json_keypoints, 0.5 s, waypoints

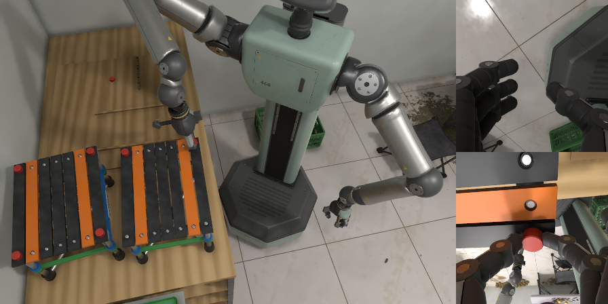R 372 -205 1075, -6 16 -98, -81 -59 -4, 17, tips 0 -18 144, 23 77 145, 0 16 145, -23 83 144. L 154 355 534, 0 0 -100, 0 -100 0, 30, tips 0 25 145, 23 -23 146, 0 -23 146, -23 -23 146. Base. Camera 919 194 2050, -48 -24 -84, -44 90 0
{"right": {"points": [379.8, -224.7, 1192.8, 387.0, -194.4, 1075.4, 357.1, -216.0, 1073.8], "thumb": [0.0, -18.2, 143.8], "index": [23.0, 77.0, 145.4], "middle": [0.0, 16.4, 145.4], "ring": [-23.0, 83.2, 143.6]}, "left": {"points": [153.4, 355.1, 653.9, 153.9, 329.7, 534.0, 153.9, 379.8, 533.9], "thumb": [0.0, 24.7, 144.8], "index": [23.0, -23.1, 146.3], "middle": [0.0, -23.1, 146.3], "ring": [-23.0, -23.1, 146.3]}, "base": [0.0, 0.0, 0.000]}

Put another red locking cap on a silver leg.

{"right": {"points": [380.1, -224.6, 1193.8, 389.5, -192.8, 1076.6, 355.6, -217.4, 1074.7], "thumb": [0.0, -22.4, 144.0], "index": [23.0, 79.7, 144.3], "middle": [0.0, 19.8, 145.8], "ring": [-23.0, 85.3, 142.6]}, "left": {"points": [153.8, 355.2, 653.8, 154.2, 330.0, 533.8, 154.1, 380.0, 533.7], "thumb": [0.0, 24.4, 144.2], "index": [23.0, -23.2, 146.2], "middle": [0.0, -23.2, 146.2], "ring": [-23.0, -23.2, 146.2]}, "base": [0.1, 0.1, 0.000]}
